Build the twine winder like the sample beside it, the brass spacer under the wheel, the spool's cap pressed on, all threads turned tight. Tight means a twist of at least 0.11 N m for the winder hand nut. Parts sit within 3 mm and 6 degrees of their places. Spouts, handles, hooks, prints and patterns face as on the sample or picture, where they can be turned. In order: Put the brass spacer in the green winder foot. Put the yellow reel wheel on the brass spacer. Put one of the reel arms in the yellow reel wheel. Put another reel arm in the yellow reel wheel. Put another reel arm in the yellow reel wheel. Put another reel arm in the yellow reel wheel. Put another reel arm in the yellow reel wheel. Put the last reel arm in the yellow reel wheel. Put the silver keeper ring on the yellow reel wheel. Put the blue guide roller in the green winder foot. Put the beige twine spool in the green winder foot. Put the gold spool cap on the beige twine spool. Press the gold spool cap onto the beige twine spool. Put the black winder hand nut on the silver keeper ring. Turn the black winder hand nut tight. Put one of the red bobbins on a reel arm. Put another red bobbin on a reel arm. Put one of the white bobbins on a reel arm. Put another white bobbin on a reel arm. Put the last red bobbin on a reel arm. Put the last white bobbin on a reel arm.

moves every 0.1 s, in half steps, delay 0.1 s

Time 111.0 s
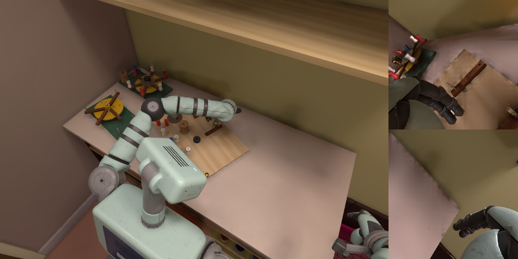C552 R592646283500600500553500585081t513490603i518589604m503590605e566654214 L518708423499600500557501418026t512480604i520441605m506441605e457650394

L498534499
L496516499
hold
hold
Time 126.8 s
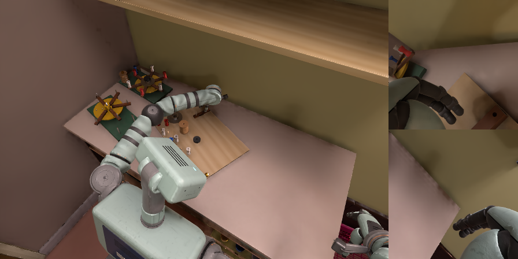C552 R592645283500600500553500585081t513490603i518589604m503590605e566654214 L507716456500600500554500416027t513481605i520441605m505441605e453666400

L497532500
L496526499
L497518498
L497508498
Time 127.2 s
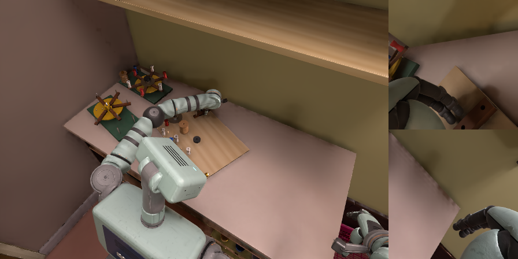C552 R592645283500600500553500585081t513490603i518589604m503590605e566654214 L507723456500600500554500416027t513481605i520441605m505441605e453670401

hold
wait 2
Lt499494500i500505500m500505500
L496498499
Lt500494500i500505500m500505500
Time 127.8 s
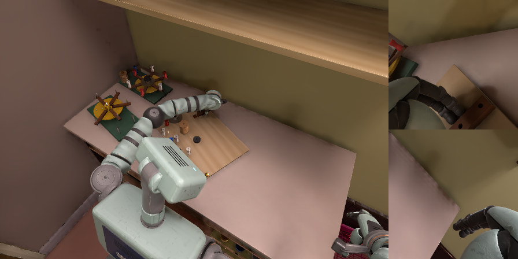C552 R592645283500600500553500585081t513490603i518589604m503590605e566654214 L507723456500600500554500416026t513480605i520442605m505442605e453670401

Lt500494500i500505500m500505500
Lt500494500i500505500m500505500
Lt500493500i500505500m500506500
L496500502t500495498i499501499m500501499
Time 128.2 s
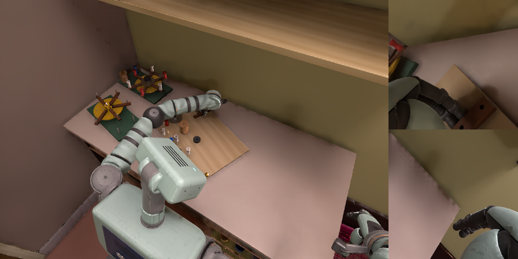C552 R592645283500600500553500585081t513490603i518589604m503590605e566654214 L507723456500600500554500416015t513476605i520448606m505448606e453670401

Lt501490497i499503499m500503498
Lt501485495i499504498m500504497
Lt501485495i499506498m500506497
hold
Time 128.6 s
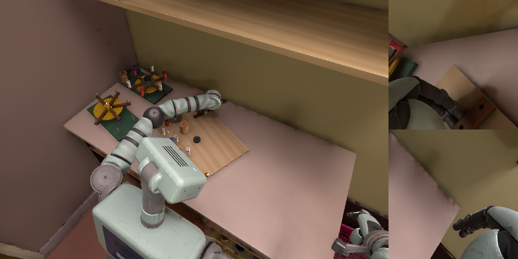C552 R592645283500600500553500585081t513490603i518589604m503590605e566654214 L507723457500600500554500416013t513474605i520448605m505448605e453670401

hold
L497496498
L494492498
L488480499502502501500
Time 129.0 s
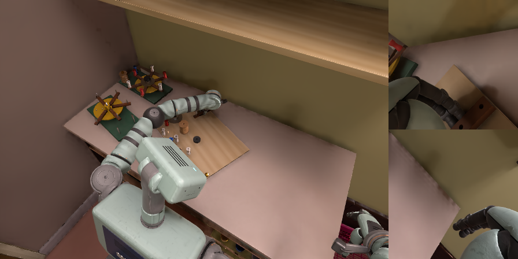C552 R592645283500600500553500585081t513490603i518589604m503590605e566654214 L507723456500600500554500416013t513473605i520448605m506448605e453670401

L477470498
L448466499500502500500
L420468500498504499500e415464526
L397474500498506499500
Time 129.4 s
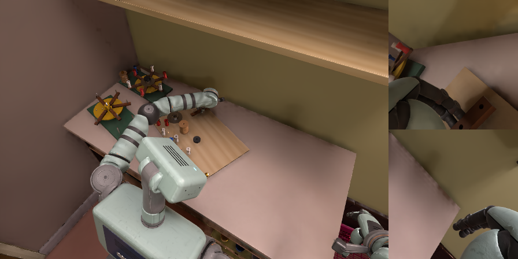C552 R592646283499600500553500585081t513490603i518589604m503590605e566654214 L502718457500600501553501415013t513473605i520448605m506448605e446666404

L384478501500508500500
L380478500499508502500
L380478500497506500500
L380478500497506500500
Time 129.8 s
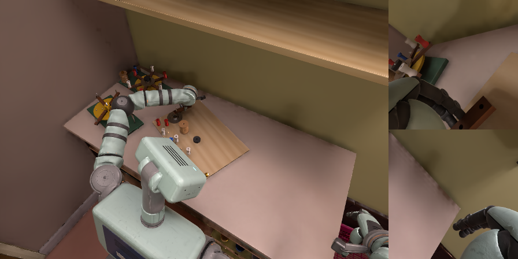C552 R591645283499600500553500585081t513490603i518589604m503590605e566654214 L478713456500600501548501412013t513473605i520448605m506448605e419659407

L380480500499508502500
L380480500500508500500
L380478500499506502500
L382478501499506502500
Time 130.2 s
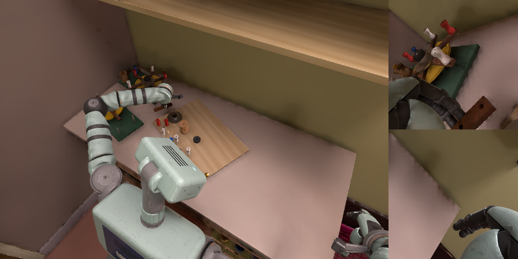C552 R592645283499600500553500585081t513490603i518589604m503590605e567654214 L452709456501600501543501410013t513473605i520448605m506448605e393657402

L382478501500506500500
L383480500499506502500
L383478500499508502500
L383478500500508500500
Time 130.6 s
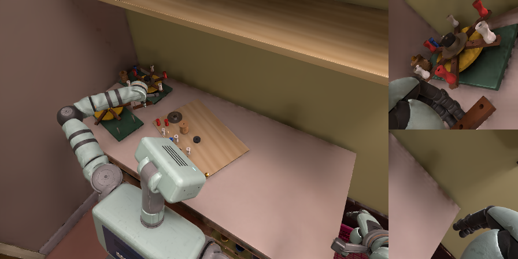C552 R591645283500600500553500585081t513490603i518589604m503590605e567654214 L425705456500600501538501408013t513473605i520448605m506448605e373657390

L383478500500506500500
L383480500499506502500
L384478501499508502500
L384478501500508500500e466506449
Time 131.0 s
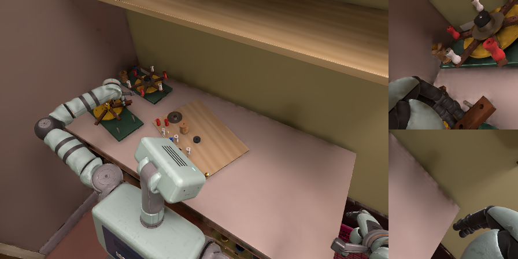C552 R591645283500600500553500585081t513490603i518589604m503590605e567654214 L399701456500600500533500406013t513473605i520448605m506448605e360656374

L383480500500506500500
L387488498500506500500
L394498498500506503500
L420524500500506503500
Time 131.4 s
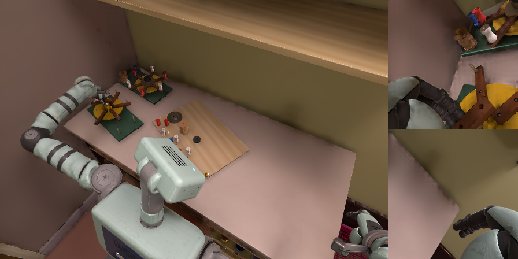C552 R591645283500600500553500585081t513490603i518589604m503590605e567654214 L376697456501600500528500404013t513473605i520448605m506448605e353657363

L448548499
L476546499t502487496i499507498m499507497
L494532498500502500500
L500516497
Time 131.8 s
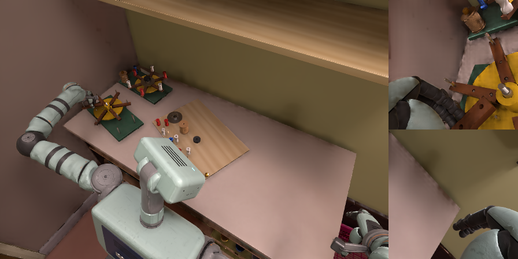C552 R591645283500600500553500585081t513490603i518589604m503590605e567654214 L361706456500600500525500403013t513473605i520448605m506448605e352657360

hold
hold
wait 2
L501496498
L504496498
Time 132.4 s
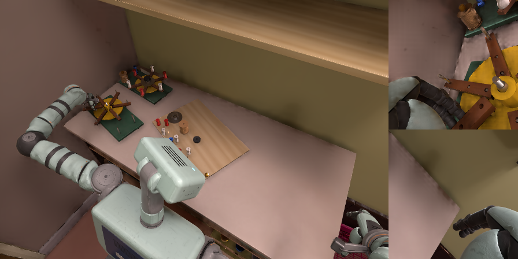C552 R591645283500600500553500585081t513490603i518589604m503590605e567654214 L361708456500600500524500403013t513474605i520448605m505449605e352657360

L504496498
hold
hold
L497502498504500498500e496506495
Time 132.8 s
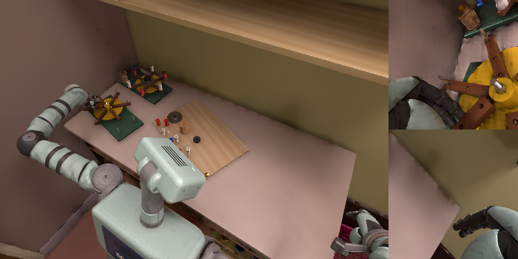C552 R591645283500600500553500585081t513490603i518589604m503590605e567654214 L361708456500600500524500403013t513474605i520448605m505449605e352657360

L495508496506502495500e493510492
L496510495
L498510496
L498512499
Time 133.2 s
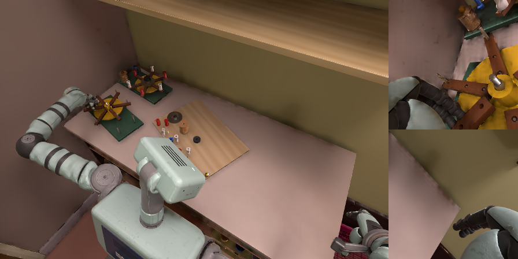C552 R591645283500600500553500585081t513490603i518589604m503590605e567654214 L361710456502600503523502403013t513474605i520448605m505449605e351659359

L500510500
L501504498
hold
hold
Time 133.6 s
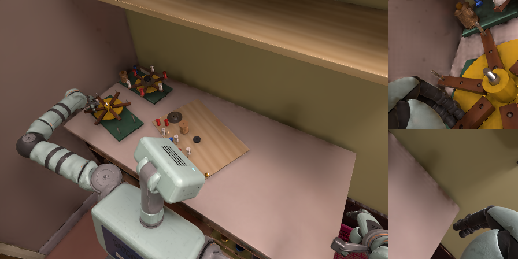C552 R591645284500600500553500585081t513490603i518589604m503590605e567654214 L361713456502600503523502403013t513474605i520448605m505449605e351659359

hold
Lt500490497i499505498m500505498
Lt500497499i500502499m500502499
Lt500501500i500499500m500499500
Lt500501500i500498500
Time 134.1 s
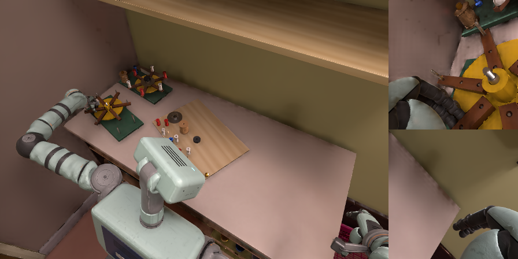C552 R591645283500600500553500585081t513490603i518589604m503590605e567654214 L361713456502600503523502403013t513474605i520448605m505448605e351659359

Lt500501500i500498500m500498500
Lt500502500i500497500m500497500
Lt500506500i500495500m500494500
Lt500505500i500495500m500495500
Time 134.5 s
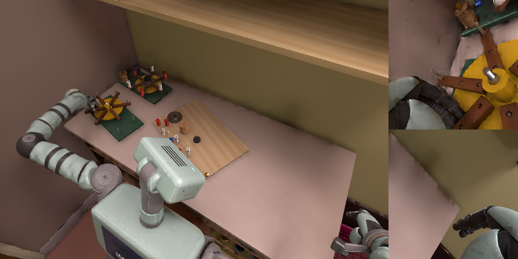C552 R591645283500600500553500585081t513490603i518589604m503590605e567654214 L361713456502600503523502403018t513476605i520446605m505446605e351659359

Lt500503500
hold
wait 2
L498494499
L500482497
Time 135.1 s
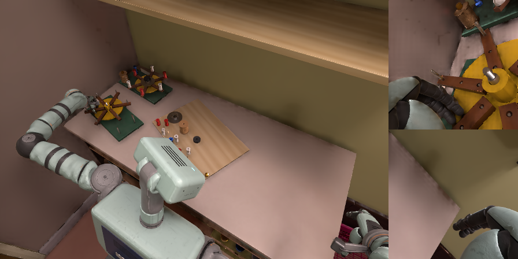C552 R591645283500600500553500585081t513490603i518589604m503590605e567654214 L361713456502600503523502403027t513480605i520441605m505441605e351659359

L504466498
L518448496500502500500
L538438496500504500500
L568452493500508500500
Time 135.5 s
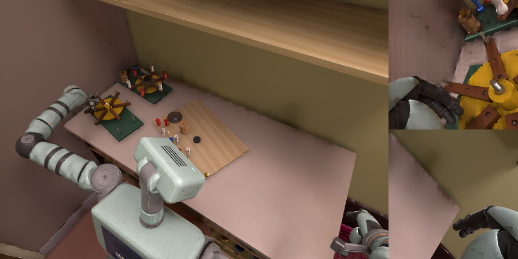C552 R591645283500600500553500585081t513490603i518589604m503590605e567654214 L363706455502600502523502403027t513480605i520441605m505441605e351658359

L593474492500510500500e508500519
L604488491500512500500e512500527
L612494491500514500500e518494533
L610496490499514502500e522496541
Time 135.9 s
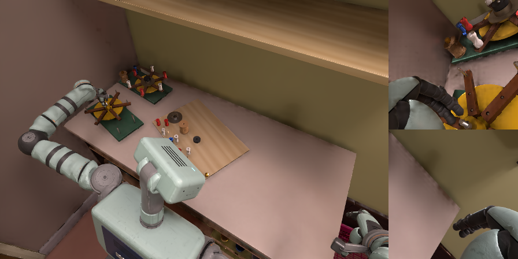C552 R591645283500600500553500585081t513490603i518589604m503590605e567654214 L379700455502600503517502401027t513480605i520441605m505441605e353657363

L610496490499512502500
L610498490498512499500
L613498490498514499500
L612498491500514500500
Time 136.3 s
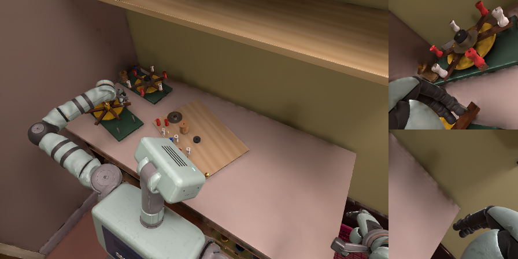C552 R591645283500600500553500585081t513490603i518589604m503590605e567654214 L407699453501600502506501400027t513480605i520441605m505441605e358656372

L612496491500514500500
L610496490500514500500
L610496490500514500500
L612496491500512500500e569492554
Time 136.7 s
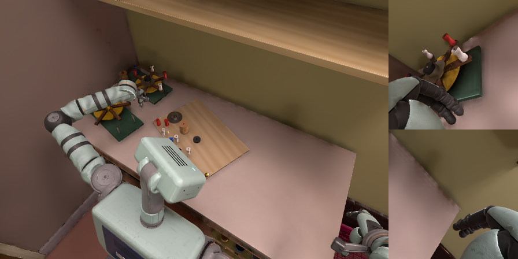C552 R591645283500600500553500585081t513490603i518589604m503590605e567654214 L432699452500600501495501400027t513480605i520441605m505441605e369655385

L610498490498512499500
L606504489501512498500
L596516492501512498500
L570536493500510500500
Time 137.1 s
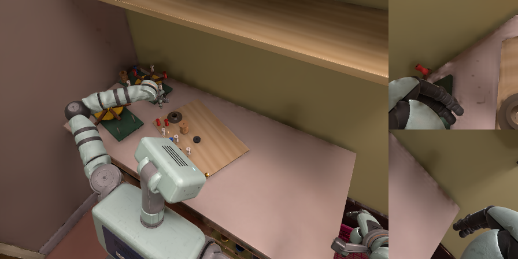C552 R592645283500600500553500585081t513490603i518589604m503590605e567654214 L457700450500600501486501401027t513480605i520441605m505441605e384654396

L541552496
L517544498501502498500
L503530500
L498514499
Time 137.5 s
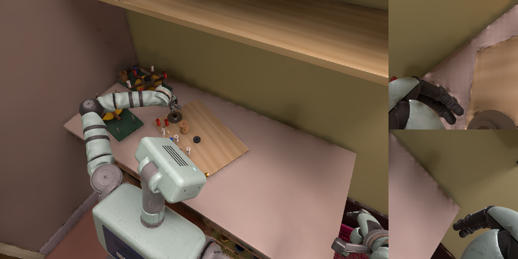C552 R592645283500600500553500585081t513490603i518589604m503590605e567654214 L468710449500600501481501402027t513480605i520441605m505441605e393657402

hold
L497498498
hold
Lt500502500i500498500m500498500
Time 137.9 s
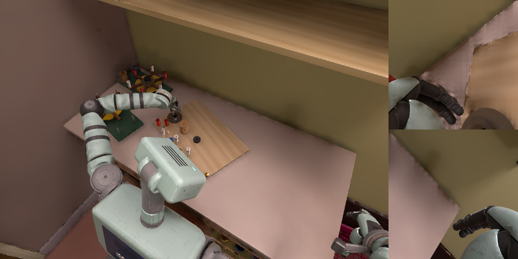C552 R592645283500600500553500585081t513490603i518589604m503590605e567654214 L468712449500600501481501402027t513480605i520441605m505441605e393658402

Lt500507500i500493500m500492500
Lt500513500i500487500m500487500
Lt500512500i500488500m500488500
hold
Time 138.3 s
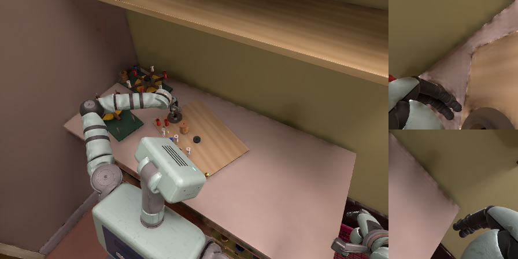C552 R592645283500600500553500585081t513490603i518589604m503590605e567654214 L468712449500600501481501402045t512489605i520432605m505432605e393658402

hold
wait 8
L498498499
L498506499
L497518498498502499500
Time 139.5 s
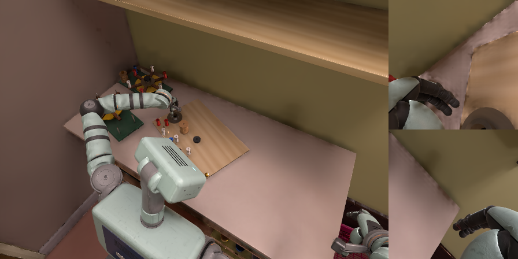C552 R592645283500600500553500585081t513490603i518589604m503590605e567654214 L468712449500600501481501402055t512494605i520427605m505427605e393658402

L497530498
L497534498
L497528498
L497518498500500500500
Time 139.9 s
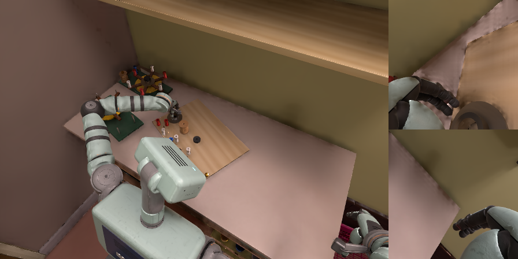C552 R591645283500600500553500585081t513490603i518589604m503590605e567654214 L468718449500600500480500402055t512494605i520427605m505427605e393661402

L498508499
L498500499
hold
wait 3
L496496499
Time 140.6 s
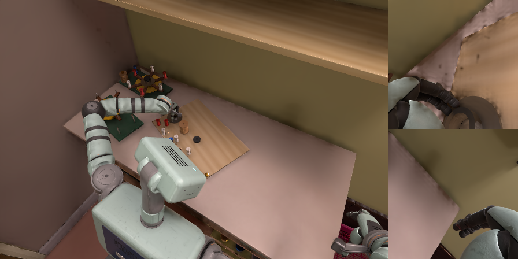C552 R592645283500600500553500585081t513490603i518589604m503590605e567654214 L468721449500600500480500402055t512494605i520427605m505427605e393662403

hold
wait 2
L500498500t500496500i500505500m500505500
L502498501
Lt500496500i500505500m500505500
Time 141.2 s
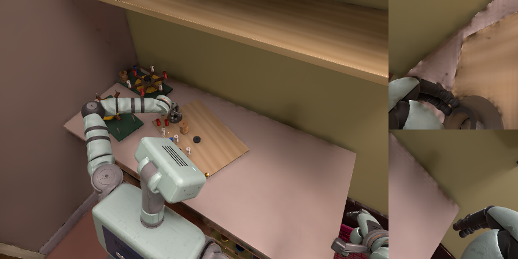C552 R592645283500600500553500585081t513490603i518589604m503590605e567654214 L468721449500600500480500402054t512494605i520428605m505428605e393662403

Lt500497500i500505500m500505500
Lt500496500i500505500m500505500
Li500505500m500505500
Lt500496500i500505500m500505500
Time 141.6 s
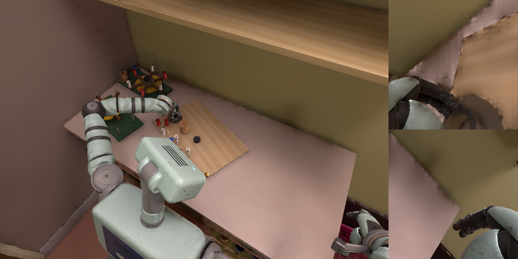C552 R592645283500600500553500585081t513490603i518589604m503590605e567654214 L468721449500600500480500402043t513489605i520434605m505434605e393662403

Lt500501500i500501500m500501500
Lt500495499i499502499m500502499
Lt501490499i499503500m500503499
Lt501486498i499505499m500505498
Lt501488498
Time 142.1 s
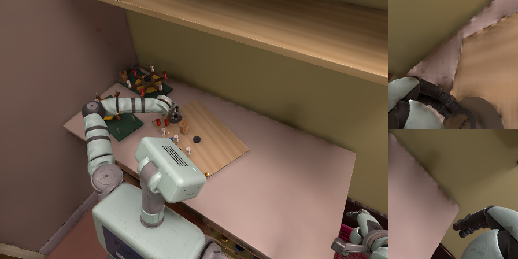C552 R592645283500600500553500585081t513490603i518589604m503590605e567654214 L468721449500600500480500402039t513488605i520436605m505437605e393662403

L498494499t501487498i500508499m500507499
L498488499m500507499
L498476499
L494460498i499507499
